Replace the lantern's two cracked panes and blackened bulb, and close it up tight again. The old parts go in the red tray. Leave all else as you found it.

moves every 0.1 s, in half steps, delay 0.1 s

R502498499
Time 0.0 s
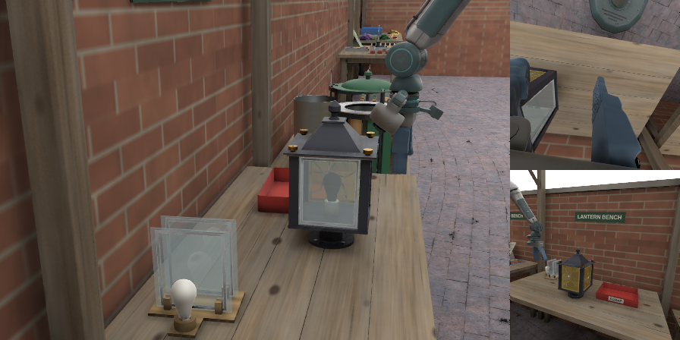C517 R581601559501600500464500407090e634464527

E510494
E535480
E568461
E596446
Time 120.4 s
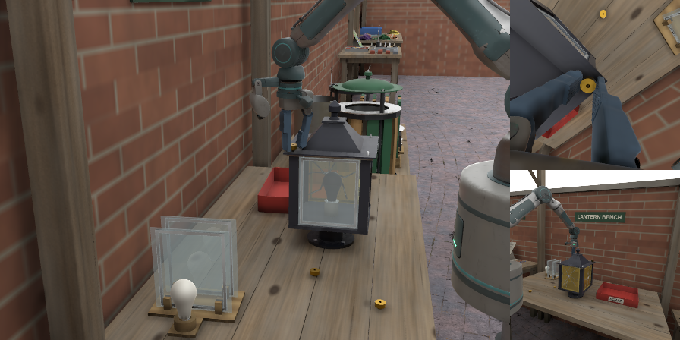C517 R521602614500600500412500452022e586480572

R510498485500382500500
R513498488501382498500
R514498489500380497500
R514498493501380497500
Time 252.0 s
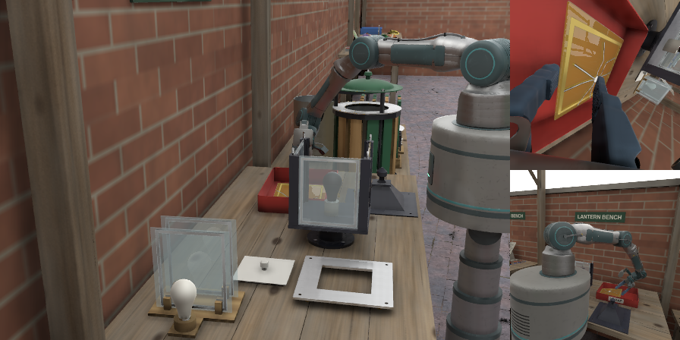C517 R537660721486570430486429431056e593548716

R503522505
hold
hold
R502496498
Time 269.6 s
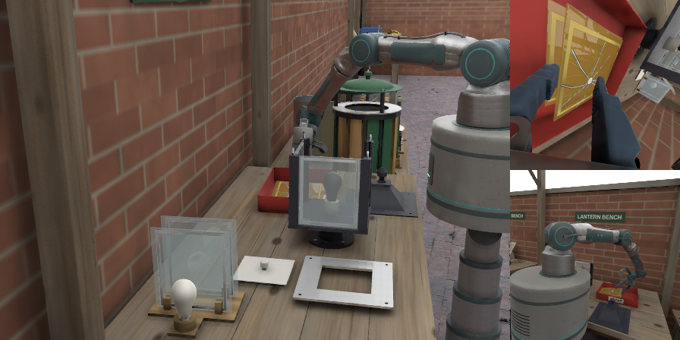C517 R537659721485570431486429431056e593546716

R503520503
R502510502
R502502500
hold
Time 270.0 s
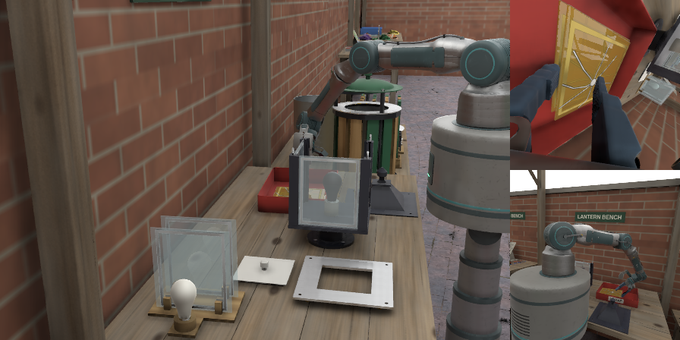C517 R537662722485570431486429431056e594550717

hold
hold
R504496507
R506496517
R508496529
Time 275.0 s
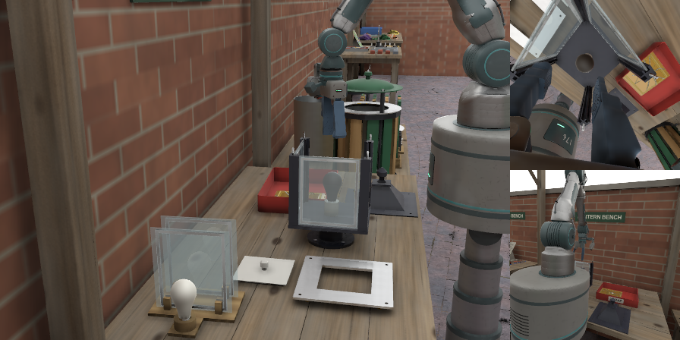C517 R551598642500600500474500596066e610458641

R503500503
R503500503
hold
hold
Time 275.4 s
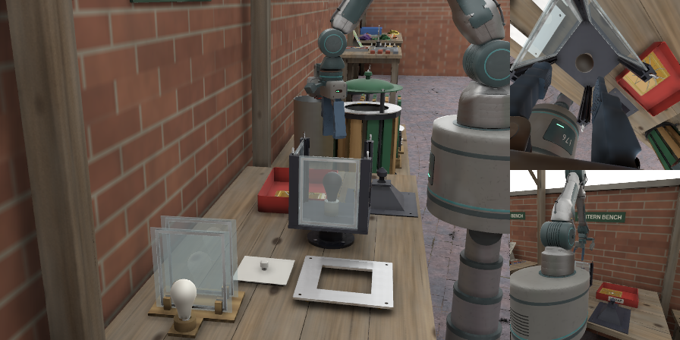C517 R551598642500600500474500596066e610459642

E500505
E500526
E500558
E500588
E500603
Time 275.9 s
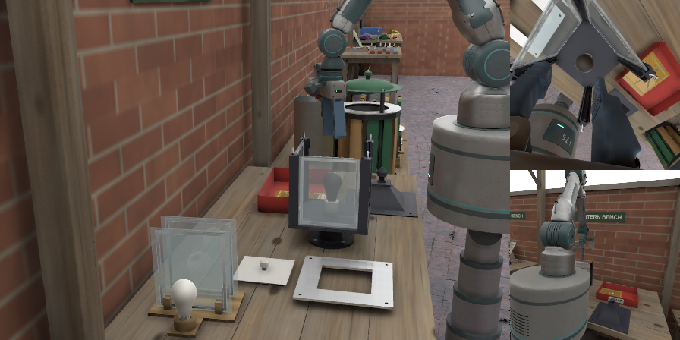C517 R551598642500600500474500596066e610459642

E500595
E500568
hold
hold
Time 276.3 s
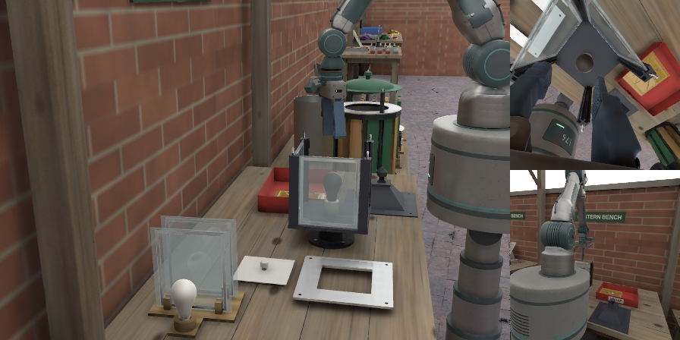C517 R551598642500600500474500596066e610459642

hold
hold
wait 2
R502518501
R504542501
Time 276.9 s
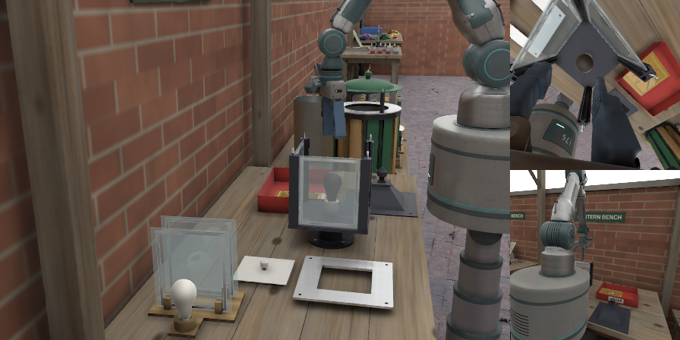C517 R551598642500600500474500596066e609459642

R504566499
R504578499
R504582499
R504576499
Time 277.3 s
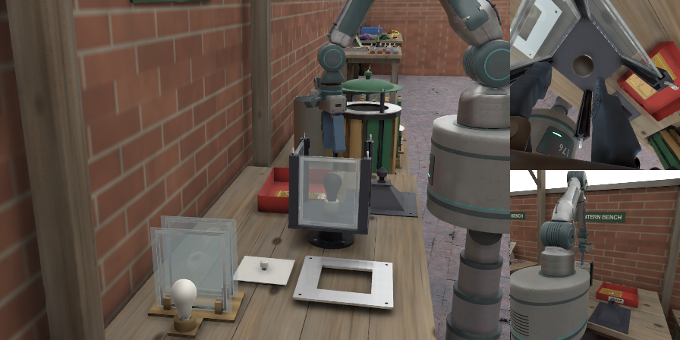C517 R552610642501600500474500596066e601464642

R504564499
R504554501
R502548501
R502544501
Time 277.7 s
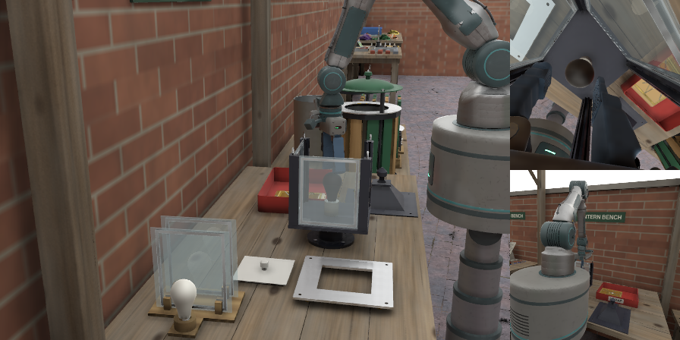C517 R552626642500600500474500596066e589475642

R503536497
R506526493
R503512495
hold
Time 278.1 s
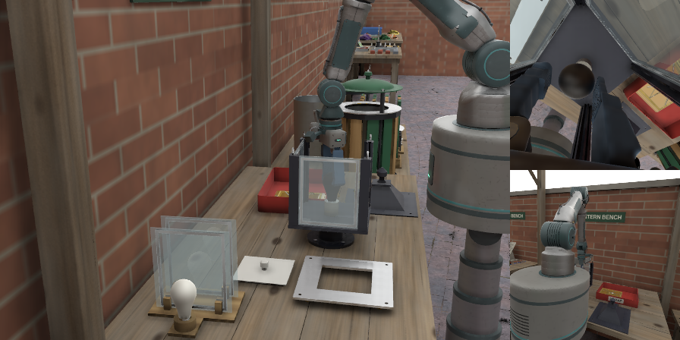C517 R552633641500600500474500596066e585479641

hold
R504498499500500500486
hold
hold
hold
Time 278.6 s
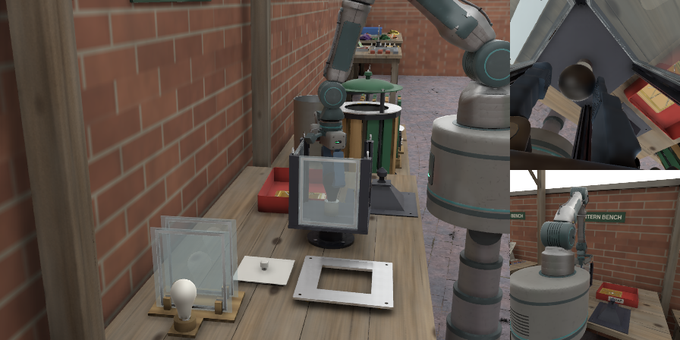C517 R552633641500600500474500596065e585479641

hold
R504498499500500500497
hold
hold
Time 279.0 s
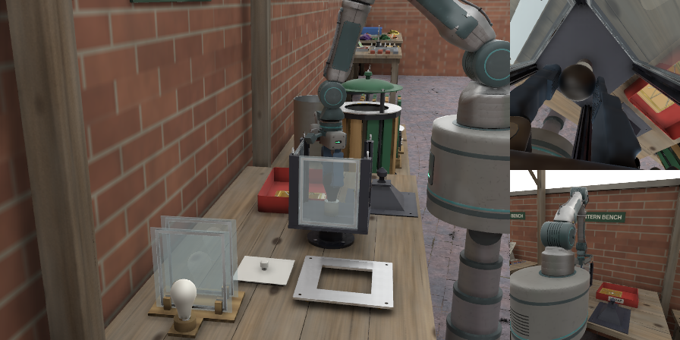C517 R552633641500600500474500596054e585479641

R497498497500472500500
R491498494500440500500
R485496489500406500500
R484496483500386500500
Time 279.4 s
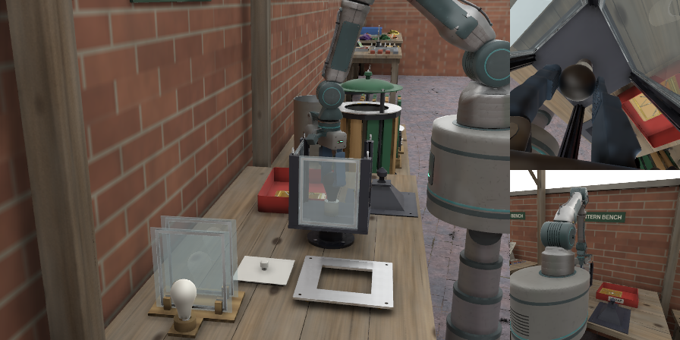C517 R550633640500600500450500587054e585479641

R486496478500374500500
R491496473500374500500
R497496471498374501500
R503496470498374501500
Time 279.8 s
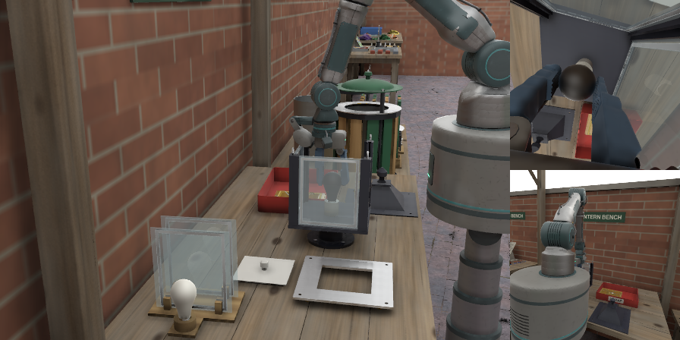C517 R547633635501600501402501519054e584480638

R510496471500374500500
R516498474500374500500
R522498476500374500500
R525498480498376499500
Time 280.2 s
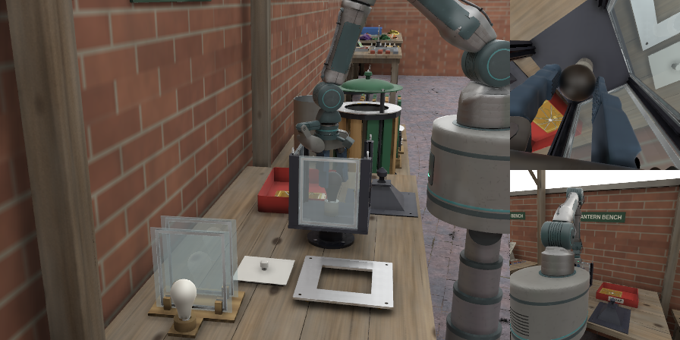C517 R549633630500600501423501436054e584480634

R528498486499376499500
R531498493499376498500
R532498499500376500500
R531498504500376500500
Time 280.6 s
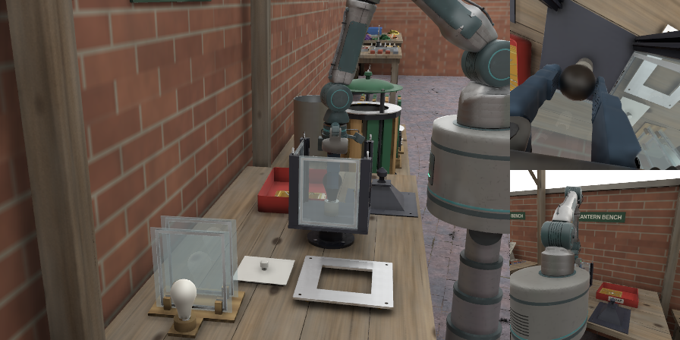C517 R555633627499600500510500401054e586478632

R529498511502376498500
R526498517503374499500
R522498522503374499500
R518498525501374499500
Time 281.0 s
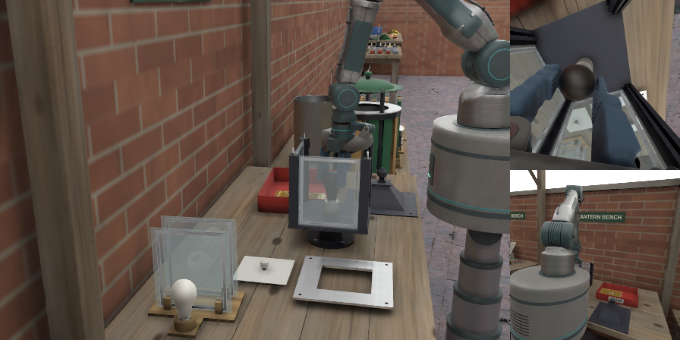C517 R560633630500600500583500444054e587477634

R511498526503374501500
R505498528503374501500
R499498529502376500500
R493498528502376500500
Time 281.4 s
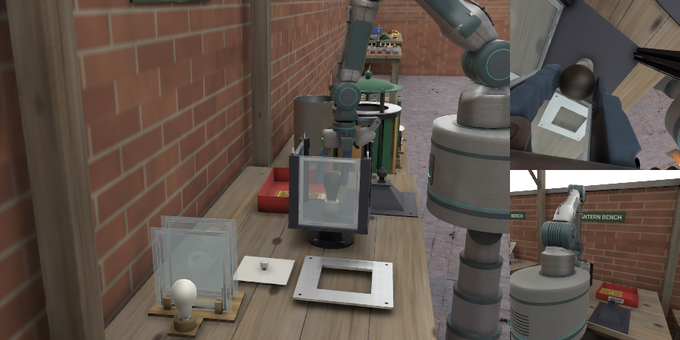C517 R560633636500600499596500527054e587477638

R487498523502374501500
R483498520502376501500
R483498514502394501500
R486498508503416500512
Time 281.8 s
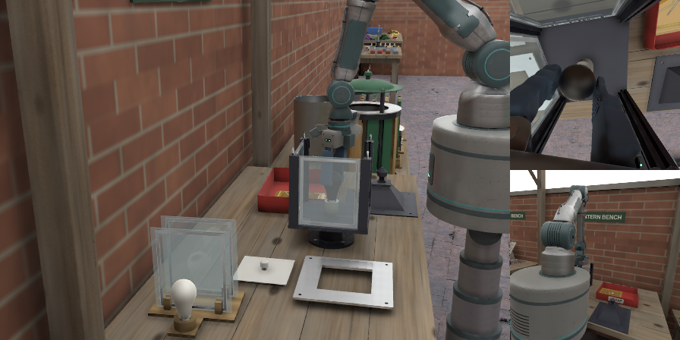C517 R557633640500600499545501589054e587477641

R493498504503452501500
R498498501503480501500
hold
R502498499501506502500
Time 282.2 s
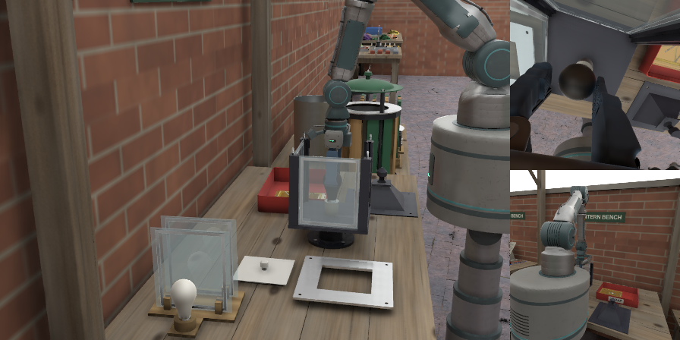C517 R556633641500600500524500597066e586478641

R510498499500530500500
R518498499498560501500
R525498492498592501500
R526498485500612500500
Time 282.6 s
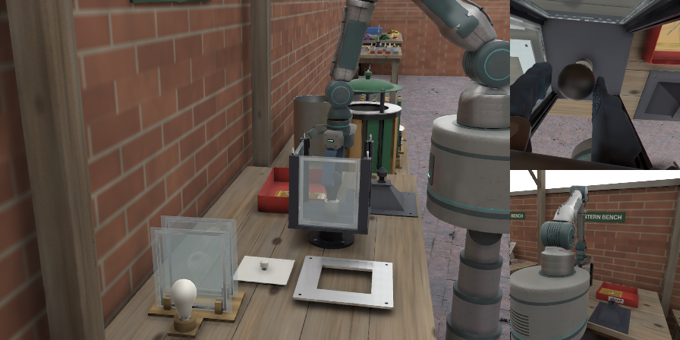C517 R558633640500600500550500587066e587477641

R522496476500622500500
R518498471500624500500
R510498467498626499500
R504498468498626499500
